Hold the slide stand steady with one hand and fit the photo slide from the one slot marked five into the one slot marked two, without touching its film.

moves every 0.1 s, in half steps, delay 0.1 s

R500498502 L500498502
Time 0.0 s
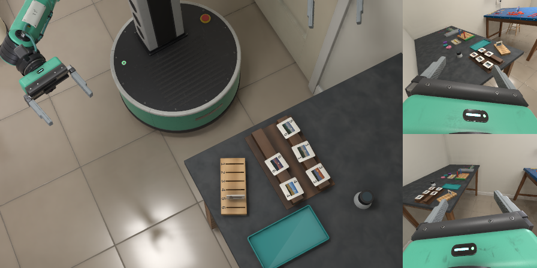C568 R404771377567512427428487432110e364806500 L570773434493524403407535515110e545806564

R504500499502500502500 L491502492502502492500
R513504495501498504500 L482508478503506478500
R524506491503496507500 L474514468503508468500
R532508486506496510460 L471516465503508466500
R538510484506496511460 L471514465505508466500
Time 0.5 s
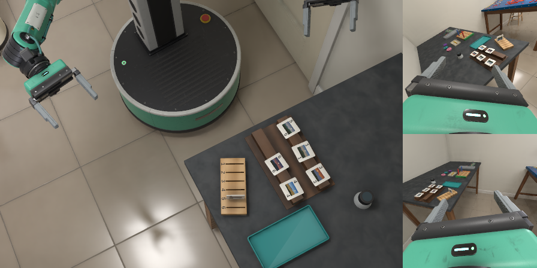C568 R408772375568517429430485430100e363806497 L566776429494527404416550520110e547806561

R543514483505494513460 L471514465506510464500
R547514481507494514460 L471514465506512464500
R549514480509494514500 L471516465505512466500
R552514478509494516500 L471516465505512466500
R549514480507492516500 L471516465505512466500
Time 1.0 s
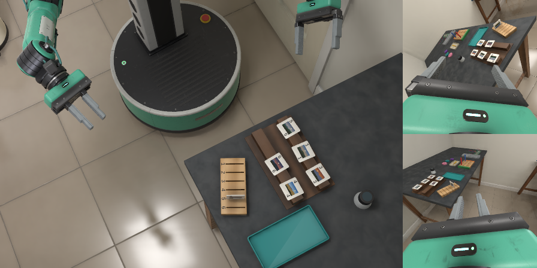C568 R423777368569532435437481425030e362807481 L557781417494534406442575531110e552804551

R549514480507492514500 L471516465505512466500
R549514480509492514500 L470516467505512466500
R549514480509492514500e518500436 L470514467505512468500
R549514480507492514500 L472516467505514468500
R551514480507492514500 L470516467505516466500
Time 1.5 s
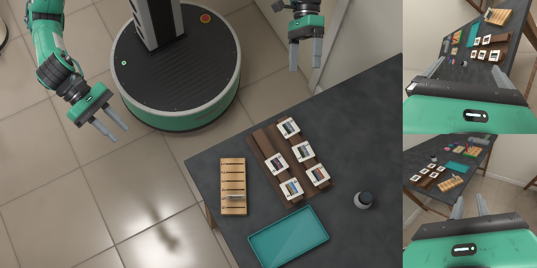C568 R437782362568546443446479419030e365807464 L549786407496541409474588540110e556803542

R551514482507492516500 L470516467505514466500
R549514482507492514500 L470516467505514468500
R549514482509490514500 L470518467507516469500
R549514480509490514500 L470518467507516469500e507490457
R549514480507492514500 L470518467505516468500e503490458
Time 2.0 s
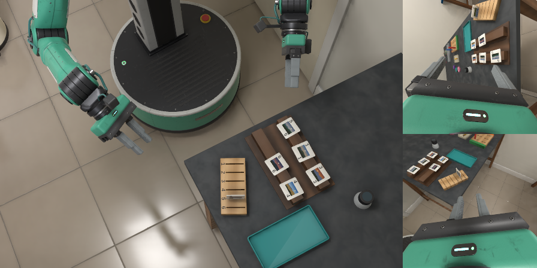C568 R451786356565560453456479413030e371804446 L541792397497547412508588547110e559800530

R549514482507492514500e540488447 L470518469505518468500e507486459
R548514484508490512500e542488448 L469516471507518469500
R551516482508490512500e540484447 L467518471507518469500
R549516482508490512500e540482449 L470520469506518471500
R549514482510490512500e543480450 L470518469506518471500
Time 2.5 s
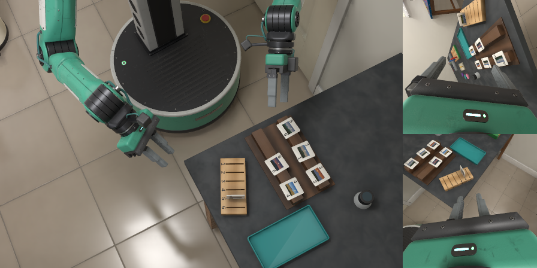C568 R465792350560571463467480408030e381800432 L532797387497553415542577547110e560796519

R549516482509490514500e547480453 L469520471506518471500
R549516482507490514500 L469520473504520470500
R548516484508490512500 L469520473504520470500
R547516483508490512500 L469520473506520471500
R549518482510490512500 L467522472506520471500
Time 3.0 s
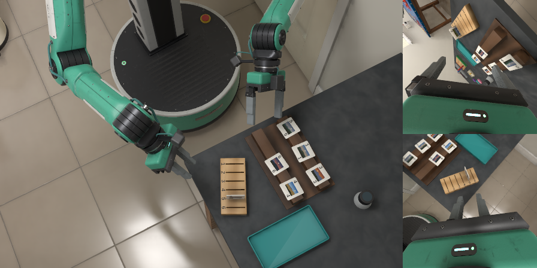C568 R478797344553581475478485404030e394794420 L523804378498559419571558540110e561790507

R548518484510488510500 L467524474506520471500
R548518484508488510500 L466526476508522471500
R545520483508490512500e558472469 L468524479508522473500
R547522483508490512500e563470473 L467526481506522473500
R544524487508490510500 L467528483506522473500
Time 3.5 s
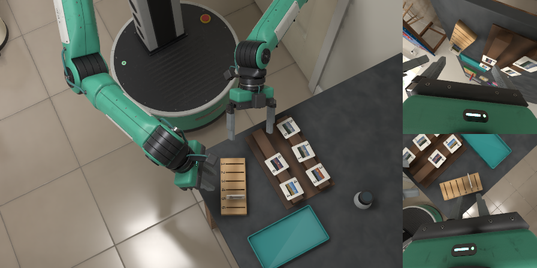C568 R490803338546588487489492401030e405787412 L515811371499564423589536528110e559785497

R540524486508490510500 L465530484506524473500
R533524489508490510500 L465532490508524473500
R526524493507492508500 L465534499508522473500
R517520497505494505500 L470534506507522475500e484494480
R508516500503496505500 L477532513507522479500e490496488
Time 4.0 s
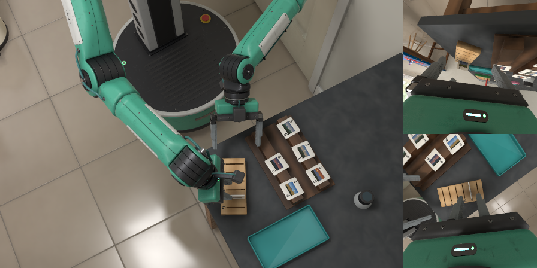C568 R500811334539592499499499400030e419778406 L505821368500569428600507507110e555780487

R504510501 L483522513503516484500
hold
hold
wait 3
R501496504 L499496504
L499496506
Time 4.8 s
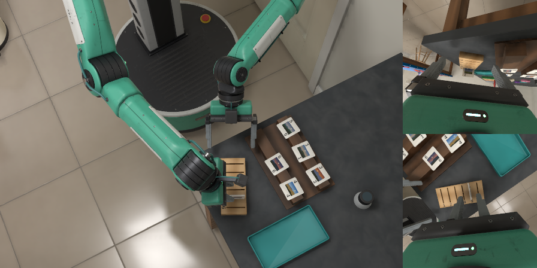C568 R500813334538593500499500400030e420777405 L503824370500571429600500500110e554780486

hold
hold
R499498504500500500490 L500500500500500500480
R499500504 L503506488
R499504504 L505512475500498500500
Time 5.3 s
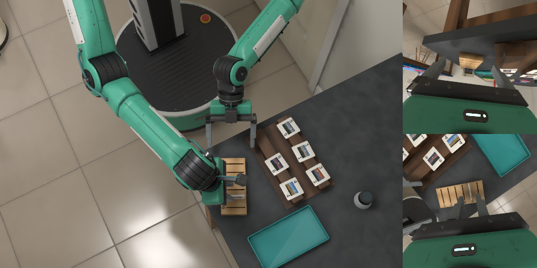C568 R500813335538593500499500400020e420777405 L503824370500571429600500500098e554780486

R500508502 L505520466498498502500
R500510502 L506524464
R499508504500498500500 L504524470
R499508504 L503518478
R500508502 L501510488
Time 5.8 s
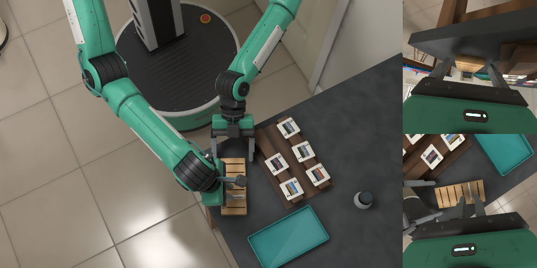C568 R500816335538593500500500400020e420778406 L504831360500570429600500501090e547779480

R501508504 L501504496500498500460
R501508504 L498500500500500500460
R500508502 L500498502500500500460
R500506502 L502498502500500500490
L502498502500500500490
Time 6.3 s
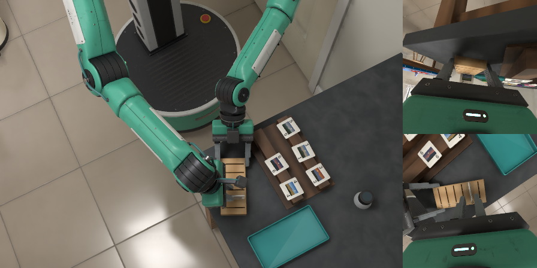C568 R500819335538593500500500400020e420779406 L504832359500570429600501501070e546778479

R502500502 L502500502500500500490
hold
hold
hold
R500506502498500502500
R500516502498502502500
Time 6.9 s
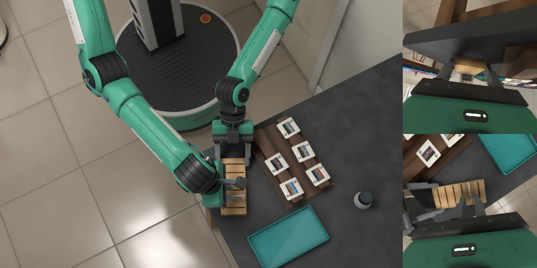C568 R500819335538593500500500400020e420779406 L504832359500570429600501501070e546778479

R500516502
R502508502
hold
hold
R500498502500500500480
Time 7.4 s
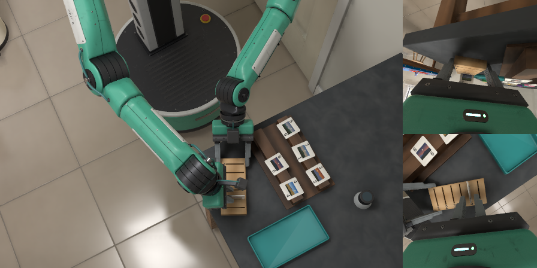C568 R500823334537593499499499400020e420779407 L504832359500570429600501501070e546778479

hold
hold
hold
hold
hold
R499488504e510498500
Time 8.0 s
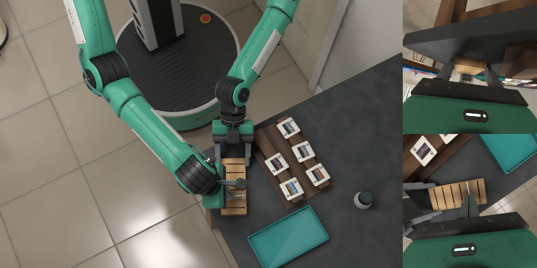C568 R500823334537593499499499400001e420779407 L504832358500570429600501501070e546778479

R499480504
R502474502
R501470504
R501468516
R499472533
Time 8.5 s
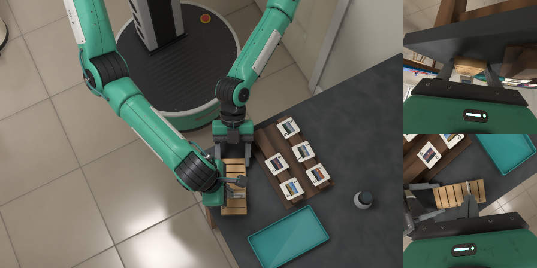C568 R500816336537593499499499400001e420779407 L504832358500570429600501501070e546778479

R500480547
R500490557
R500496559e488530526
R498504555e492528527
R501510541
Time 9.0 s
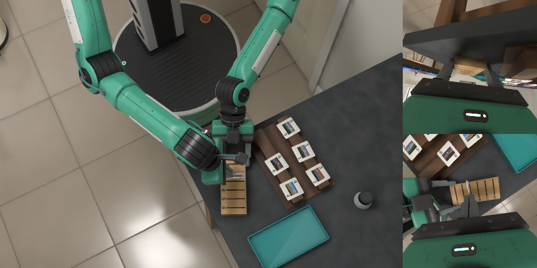C568 R500814350537593499499499400001e415787413 L504832358500570429600501501070e546778479

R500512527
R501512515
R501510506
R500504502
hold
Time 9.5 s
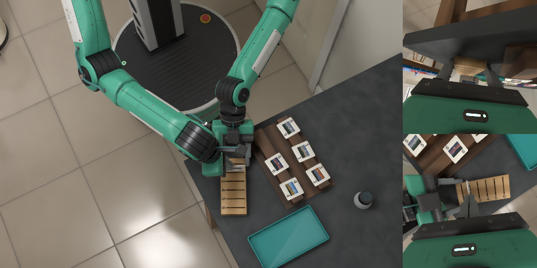C568 R500817353537593499500499400001e414789415 L504832358500570429600501501070e546778479

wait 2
R502500502
R502504502
R500508502
R500508502
R500506502
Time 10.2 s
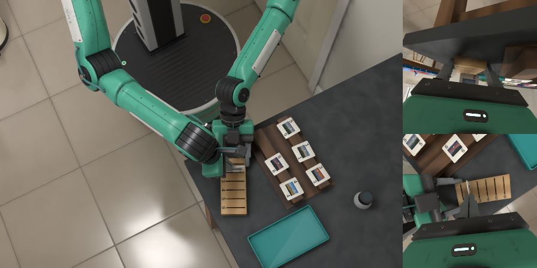C568 R500819353537593499500499400001e413789416 L504832358500570429600501501070e546778479

R502506502
R502508502
R500508502
R500508502
R500510502
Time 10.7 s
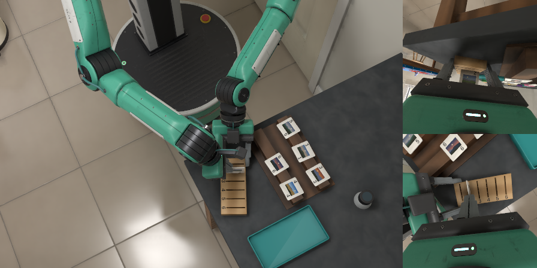C568 R500821353537593499500499400001e413790416 L504832358500570429600501501070e546778479

R502508502
R500506502
R500504502
hold
hold
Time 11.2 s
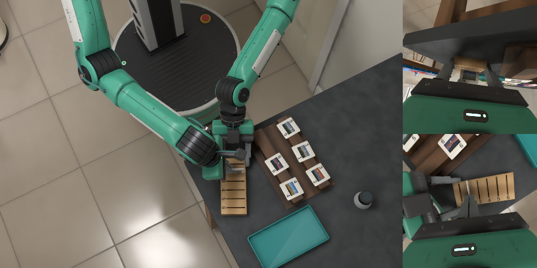C568 R500823353537593500500500400001e413790416 L504832359500570429600501501070e546778479

hold
R500500502500500500523
R500498502
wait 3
R502498502
hold
hold
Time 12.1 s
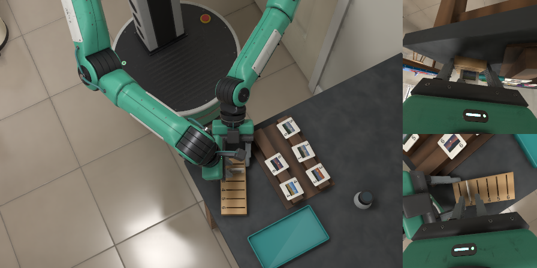C568 R500824353537593500500500400024e413790416 L504832359500570429600501501070e546778479

hold
R500484502
R500466502e508494493 L499502504498500500524
R496444499e509490488
R493424496e507480479 L500500502500500500500
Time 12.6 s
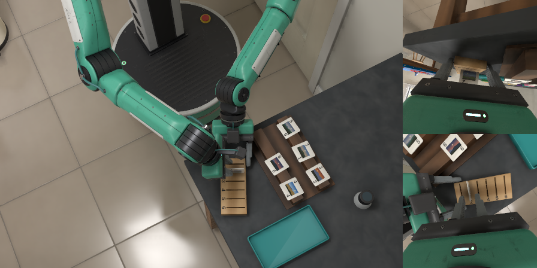C568 R500817353537593500500500400024e414789415 L504833359500570428600500501094e546779480

R482414488e500472471 L501484513
R475418484e482462459 L500470529
R475430484e478462458 L499454543
R480448488 L499438553
R489470494 L501428553e540494525
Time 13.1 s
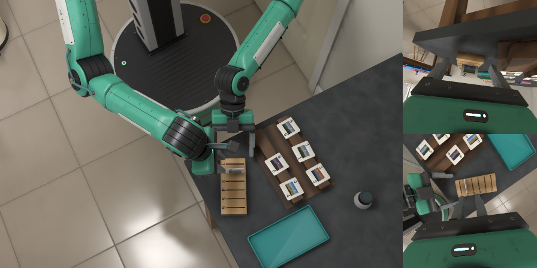C568 R494798349537593499500500400024e409781407 L504823367501570428600500501094e554779485

R498486500 L502426546e535490518
L500436537e527488510
L498452526
L499470514
hold
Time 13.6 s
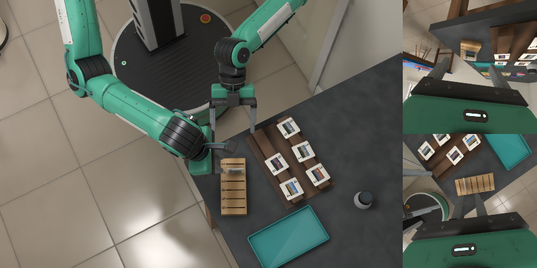C568 R494796348537593500500500400024e409781406 L504809376501570428600500501094e561776488

hold
hold
hold
hold
hold
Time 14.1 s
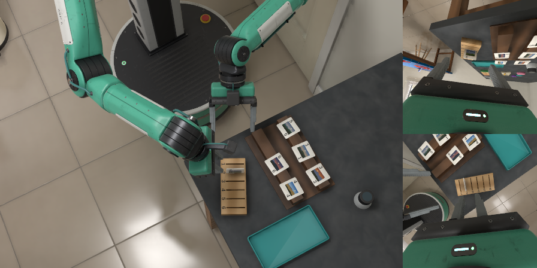C568 R494796348537593500500500400024e409781406 L504809375501570428600500501094e561776488

hold
hold
hold
hold
hold
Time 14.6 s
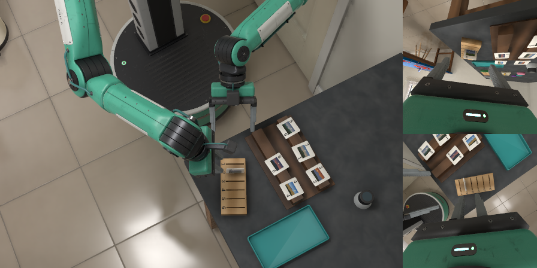C568 R494796348537593500500500400024e409781406 L504809375501570428600500501094e561776488

done
